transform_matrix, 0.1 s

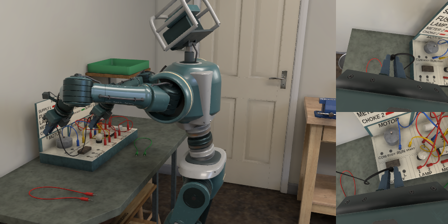R 490 -28 194, 57 -4 -82, -7 -100 1, 11. L 552 215 236, 64 -9 -76, -15 -99 0, 11. Base. Camera -325 1356 701, 30 -92 -27, -95 -31 1
right matrix: 0.822 -0.065 0.565 0.490 -0.050 -0.998 -0.042 -0.028 0.567 0.006 -0.824 0.194; gripper: 0.011
left matrix: 0.752 -0.147 0.643 0.552 -0.114 -0.989 -0.092 0.215 0.649 -0.004 -0.760 0.236; gripper: 0.011
base: 0.000 0.000 0.000

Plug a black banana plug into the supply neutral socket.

right matrix: 0.815 -0.096 0.571 0.488 -0.076 -0.995 -0.060 -0.024 0.574 0.006 -0.819 0.162; gripper: 0.000
left matrix: 0.750 -0.155 0.643 0.583 -0.120 -0.988 -0.098 0.179 0.650 -0.004 -0.760 0.232; gripper: 0.000
